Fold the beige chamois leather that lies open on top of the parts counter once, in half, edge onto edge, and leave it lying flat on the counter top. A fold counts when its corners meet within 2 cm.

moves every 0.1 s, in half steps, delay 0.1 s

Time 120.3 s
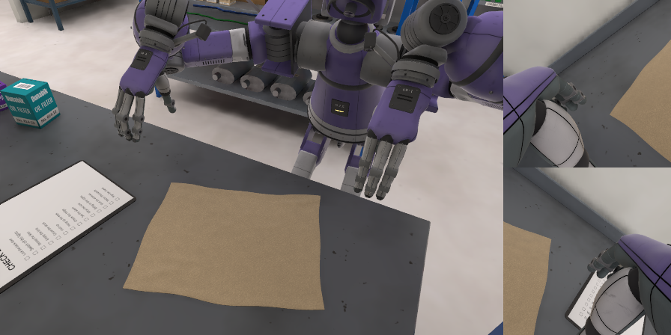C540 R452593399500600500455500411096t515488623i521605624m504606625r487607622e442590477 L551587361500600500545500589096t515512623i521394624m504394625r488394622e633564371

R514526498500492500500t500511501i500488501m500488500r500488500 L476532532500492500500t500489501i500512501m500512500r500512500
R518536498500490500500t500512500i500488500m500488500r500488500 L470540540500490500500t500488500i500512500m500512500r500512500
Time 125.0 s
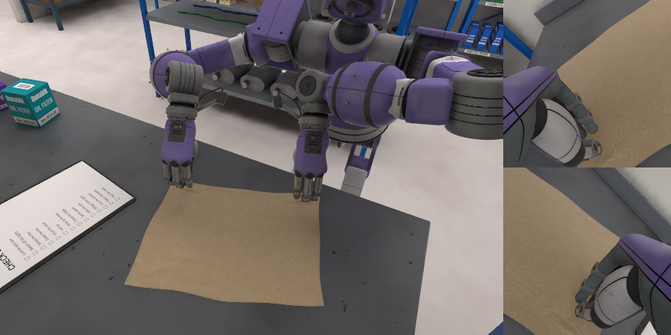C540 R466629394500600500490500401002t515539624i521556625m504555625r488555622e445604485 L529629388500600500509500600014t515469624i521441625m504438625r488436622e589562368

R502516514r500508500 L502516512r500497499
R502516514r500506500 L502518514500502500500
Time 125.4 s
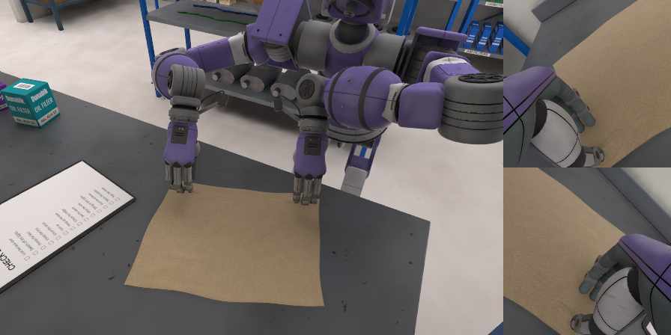C540 R467633397500600500490500401027t515526624i521568625m504567625r487567622e445604489 L529633391500600500510500599026t515474624i521432626m504432625r488432621e586564368

R500514508 L500514506
R500518504 L500520502
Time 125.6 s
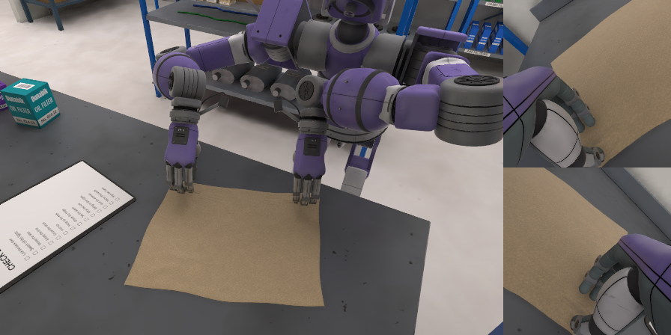C540 R467634398500600500490500401027t515526624i521568625m504568625r487568622e445604491 L529634392500600500510500599027t515474624i521432626m504432625r487432621e585565368

R500520500 L500520502
R500520500 L500518500
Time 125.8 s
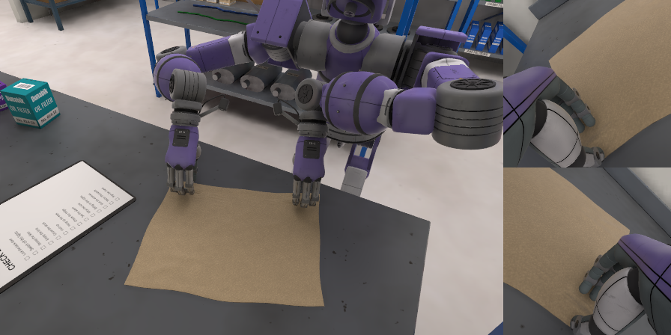C540 R467636398500600500490500401027t515526624i521568625m504568625r487568622e445604492 L530636392500600500510500599027t515474624i521432626m504432625r487432621e585566368

R500514500 L500512500
hold
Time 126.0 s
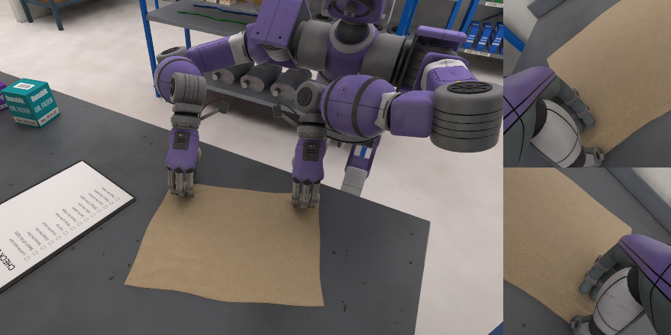C540 R467637398500600500490500401027t515526624i521568625m504567625r487568622e445605492 L529637392500600500510500599026t515474624i521433625m504432625r487432621e584567368

hold
Rt500503500i500498500m500497500r500496500 Lt500497500i500503500m500503500r500503500
Rt500504500i500497500m500496500r500494500 Lt500495500i500505500m500505500r500505500
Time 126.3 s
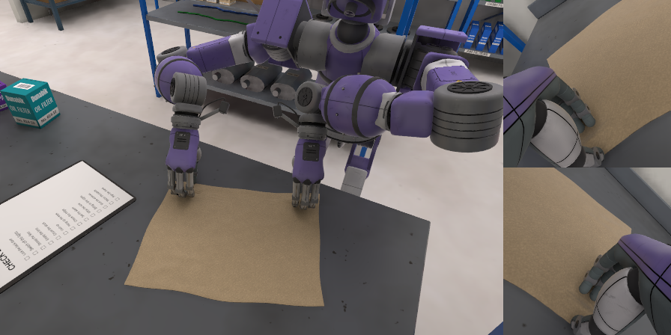C540 R467637398500600500490500401027t515526624i521568625m504567625r487568622e445605492 L529637392500600500510500599026t515474624i521433625m504432625r487432621e584567368

Rm500496500
Rt501504500i500497500m500496500r500494500 Lt500496500i500505500m500505500r500505500
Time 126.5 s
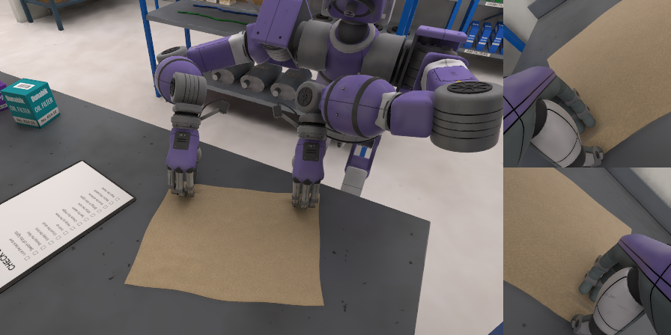C540 R467637398500600500490500401023t514527624i521566625m504565625r487565622e445605492 L529637392500600500510500599022t515472624i521435625m504434625r488434621e584567368

Ri500497500m500496500r500494500 Lt500496500i500505500m500505500r500505500
Rt500503500m500496500r500494500 Lr500505500
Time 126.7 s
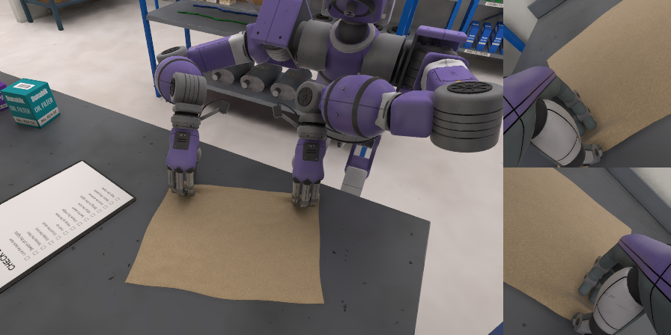C540 R467637398500600500490500401020t515529624i521564625m504563625r487562622e445605492 L529637392500600500510500599017t515469624i521438625m504437625r488437621e584567368

Rt500503501i500497501m500496501r500494500 Lt500496500i500505500m500505500r500505500
Ri500497501m500496501r500494500 Lt500496500i500504500m500505500r500505500
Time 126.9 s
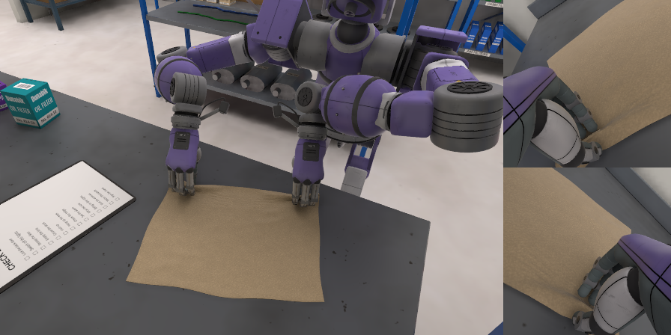C540 R467637398500600500490500401016t515531624i521562625m504560625r487558622e445605492 L529637392500600500510500599011t515467624i521441625m504440625r487440622e584567368

Rt500504500i500496500m500495500r500494500 Lt500496500i500504500r500505500
Rt500506500i500495500m500494500r500494499 Lt500496500i500505500m500505500r500505500
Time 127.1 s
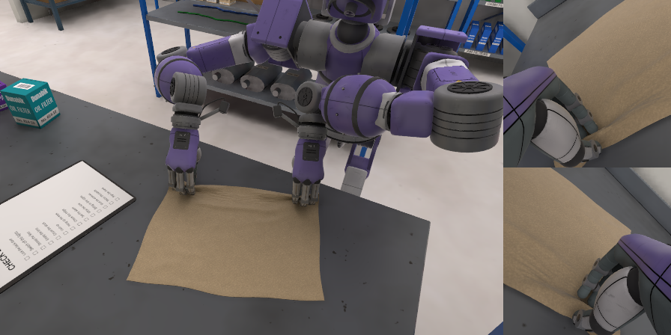C540 R467637398500600500490500401012t515532625i521561626m504558626r487555622e445605492 L529637392500600500510500599007t515465624i521444625m504443625r487443622e584567368

Rt500506500i500495500m500494500r500494499 Lt500495500m500505500r500505500
Rt501505500i500496500m500495500 Lt500495500i500505500m500505500r500505500
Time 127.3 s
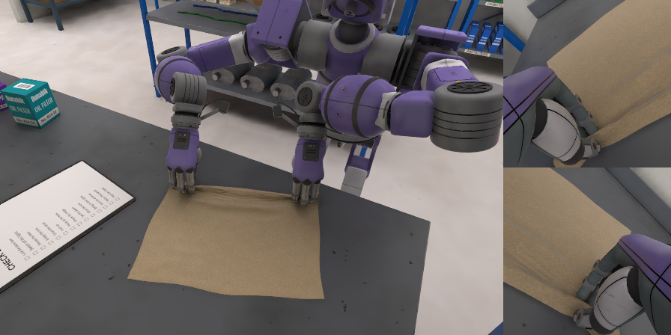C540 R467637398500600500490500401007t514534625i521558625m504555625r487551622e445605492 L529637392500600500510500599003t515464624i521446625m504446625r487446622e584567368

Rt501506500i500495500m500495500r500498500 Lt500494500i500505499m500505500r500505500
Rt501507500i500495500m500495500 Lt500497500i500505499m500505500r500504500
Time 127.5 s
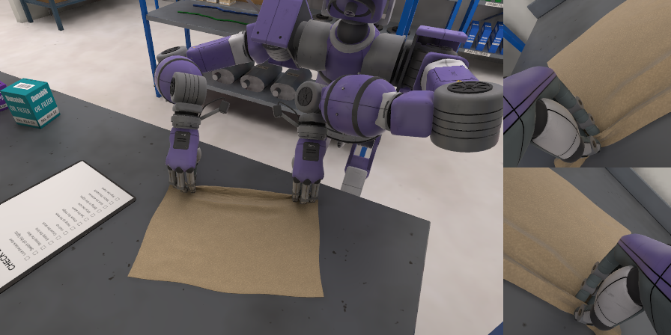C540 R467637398500600500490500401001t514537625i521555625m504551626r487548621e445605492 L529637392500600500510500599000t515463625i521448626m504449625r487449622e584567368

Rt501508500i500495500 Lt501491497i500505498m500502499
Rt501504499i500494499m500498499 Lt501484495i499508497m500504498
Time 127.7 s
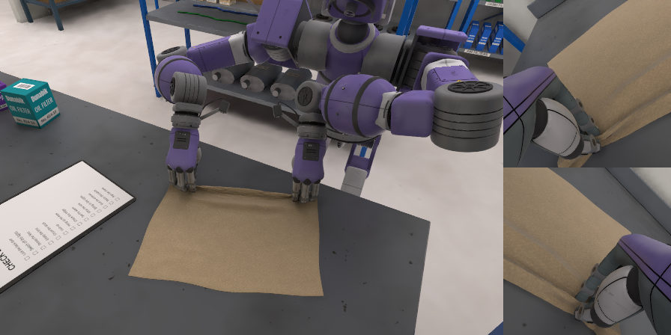C540 R467637398500600500490500401000t514538626i521553626m504550626r487547621e445605492 L529637392499600500510500599000t515463626i521449626m504451626r487452622e584567368

Rt501511496m500496498 Lt502480493i499511496m500504497
Rt501519494i499490496m500494497
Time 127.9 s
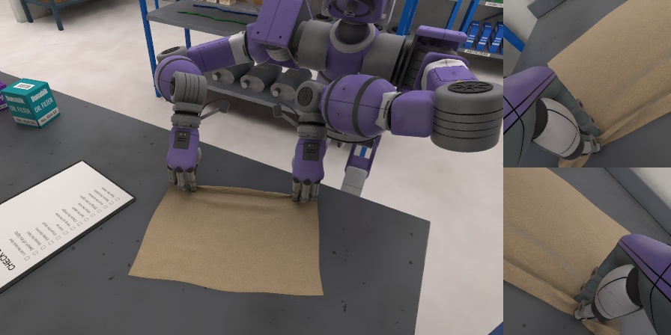C540 R467637398500600500490500401000t515538626i521551626m504549627r487547621e445605492 L529637392500600500510500599000t515462625i521449626m504451625r487453622e584567368

R498506500t502523493i499489496m501493497 L502504498
R498492498 L500492496
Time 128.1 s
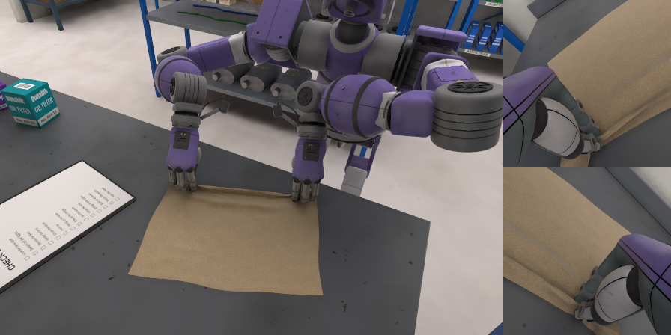C540 R467637398500600500490500401000t514538626i521551626m503549626r487547621e445605492 L529637392500600500510500599000t515462625i522449626m504452625r487453622e584567368

R498476494 L500476492e510474502
R498458484 L500456486m501504499e520466502
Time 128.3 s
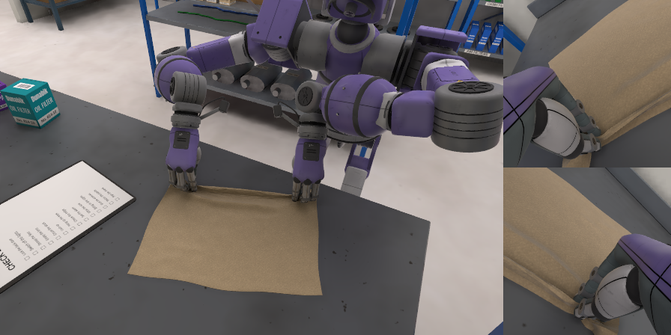C540 R467637398500600500490500401000t515540626i522551626m504549627r487547621e445605492 L529637392500600500510500599000t516462625i522449626m504452625r487453622e585567368

R498452480t501522492i497488495 L498450482e522470502
R500466486 L498466486e518480500
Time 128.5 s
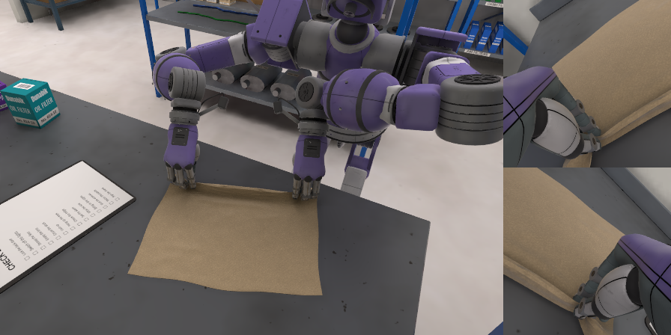C540 R467633397500600500490500401000t515540626i523551626m504549627r487547621e445604489 L529633391500600500510500599000t516462625i522449626m504452625r487453622e586563368

Lt501480493
R500500500t502521493
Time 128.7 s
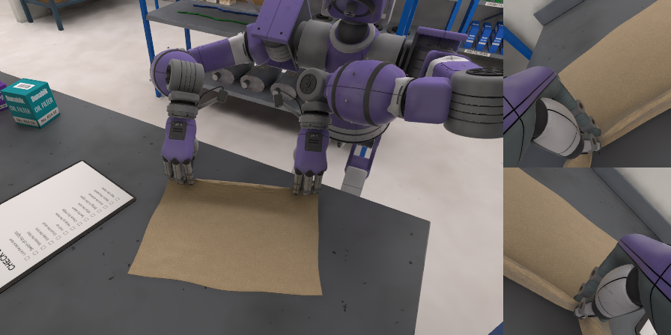C540 R466628395500600500490500401000t515540626i521551626m504549627r487547621e445604486 L529628389500600500510500599000t516462625i522450626m504453625r487453622e588561369

hold
hold
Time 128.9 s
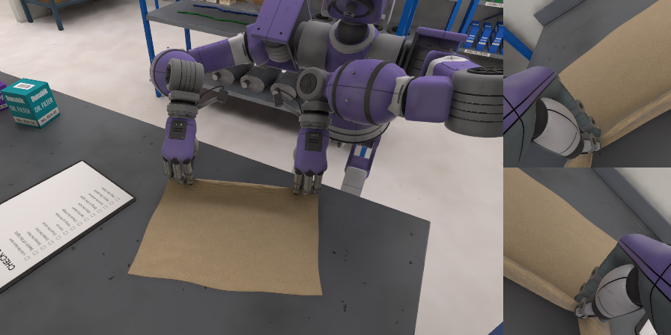C540 R466628395500600500490500401000t515540626i521552626m504550627r487547621e444604486 L529628389500600500510500599000t516462625i522449626m504453625r487453622e588561369

Lm500504498
R498488486 L498488486
R494466462 L496464460
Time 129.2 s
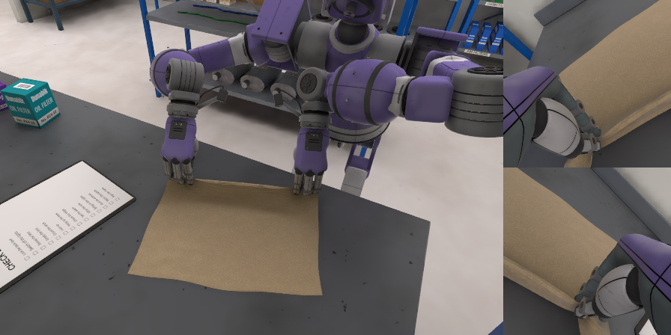C540 R466628395500600500490500401000t515541626i521552626m504550627r487547621e444604486 L529628389500600500510500599000t516462625i522449626m504453625r487453622e588561369

R493456438 L493456436
R491462420 L491462420
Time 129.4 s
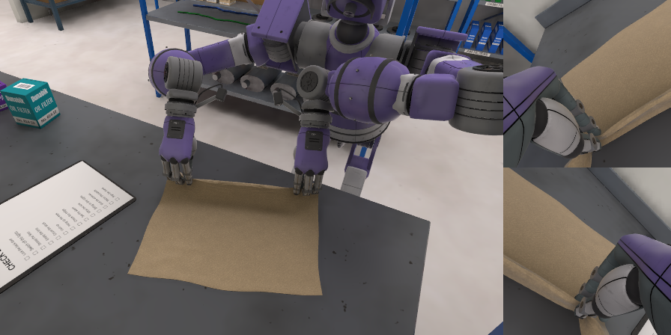C540 R466625392500600500490500401000t515541626i521552626m504550627r487547621e445604482 L529625385500600500510500599000t516462625i522449626m504453625r487453622e591559368

R491484414 L491482414e540498496
R489506410 L491504408e532510494
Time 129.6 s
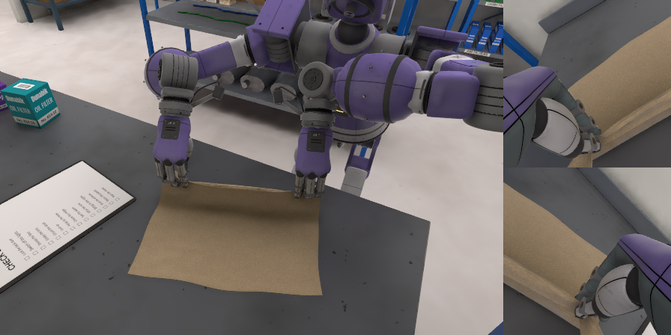C540 R465621384500600500490500401000t515541626i521552626m504550627r487547621e446604472 L528621377500600500510500599000t516462625i522449626m504453625r487453622e596558368

R489526414 L491526412e522522492
R489540420 L491542418e510530492
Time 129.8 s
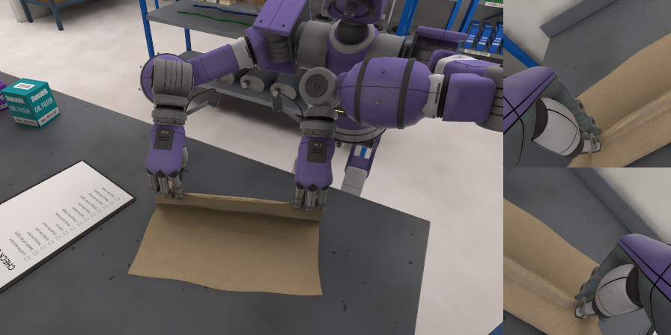C540 R464621374500600501490501401000t515541626i521552626m504550627r487547621e448604463 L527621368500600500510500599000t516462625i522449626m504453625r487453622e599559367

R491548426 L491550424e504532492
R491548434 L493550432
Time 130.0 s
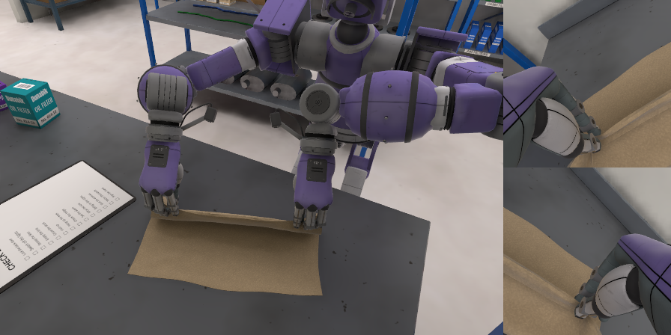C540 R463625366500600501490501401000t515541626i521552626m504550627r487547621e451606457 L526625359500600500510499599000t516462625i522449626m504453625r487453622e601562367

R493540444 L493542444
R496532458 L496532458
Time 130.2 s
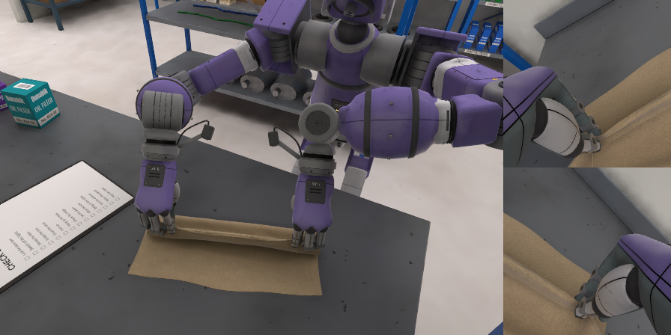C540 R462629359500600501490501401000t515541626i521552626m504550627r487547621e454606452 L525629352500600500510500599000t516462625i522449626m504453625r487453622e601565366

R496518470 L496518470
R496510480 L498510480
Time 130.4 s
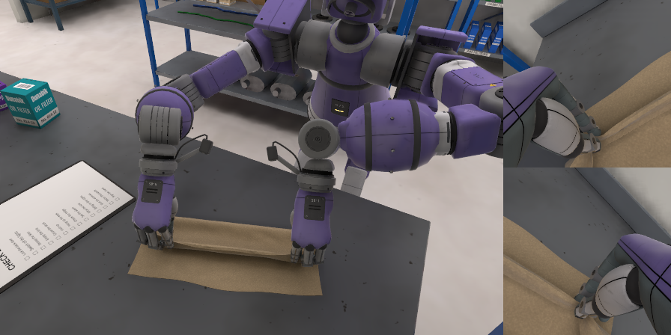C540 R462633354500600501490501401000t515541626i521552626m504550627r487547621e456607448 L525633347500600500510500599000t516462625i522449626m504453625r487453622e601568365

R498504490
L500502496
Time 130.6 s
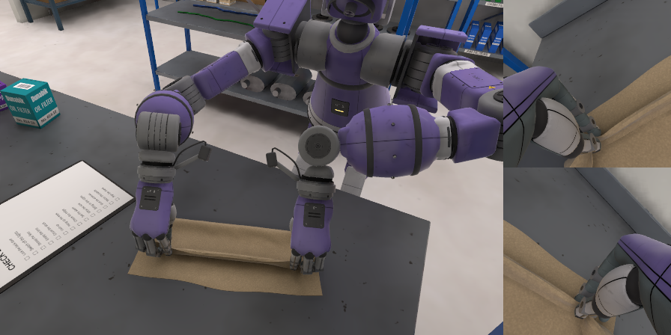C540 R462634352500600501490501401000t515541626i521552626m504550627r487547621e457607447 L524634345500600500510500599000t516462625i522449626m504453625r487453622e601569365

R500500500
L500500500
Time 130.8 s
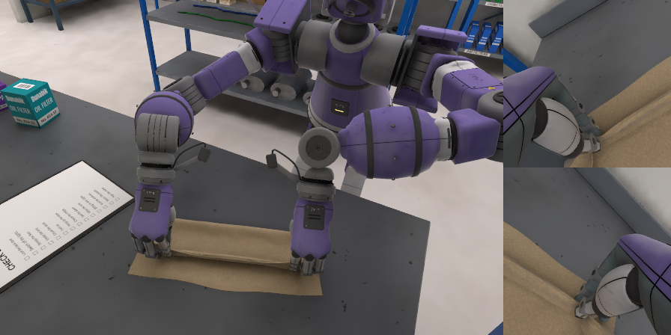C540 R462634351500600500490500401000t515541626i521552626m504550627r487547621e457607446 L524634344500600500510500599000t516462625i522449626m504453625r487453622e601569365

hold
R500500500496500500500t502516495i500491497m500497497r500503501 L500500500496500500500t501485495i498507497m500500499r500496501
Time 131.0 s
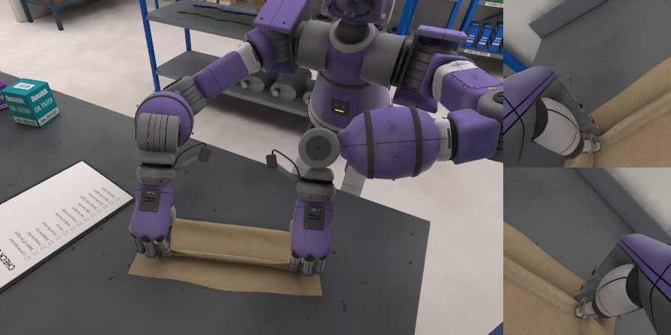C540 R462634351500600500490500401000t515541626i521552626m504550627r487547621e457607446 L524634344500600500510500599000t516462625i522449626m504453625r487453622e601569365

R500500498490500500500t501496500i501510502m499514501r499516503 L500500500492500502500t500504500i500487503m500489501r498482503
R498500498488500500500t500476500i500529501m499531500r498530502 L500498500488500502500t499525500i500473502m500465502r499464502
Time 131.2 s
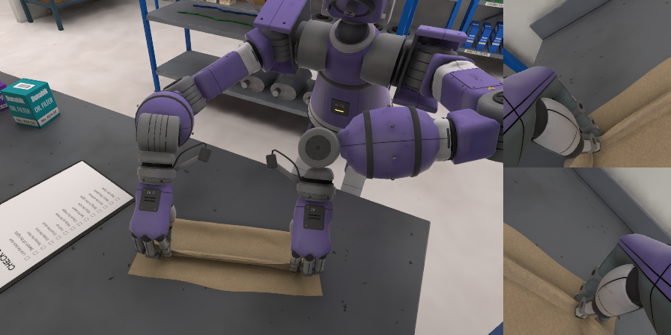C540 R462634351500600498490498401000t515541626i522552626m504550627r487549622e457607447 L524634344500600498510502599000t515462625i521449626m504452625r487451622e601569365

R498498498486500502500t500466499i500533500m500532500r500537500 L500498498486500502500t501526500i500467501m500462501r500466500
R500498498486500502500i499526498m501521498r501526498 L498498498484500502500t500529499i499475498m501472499r501479498
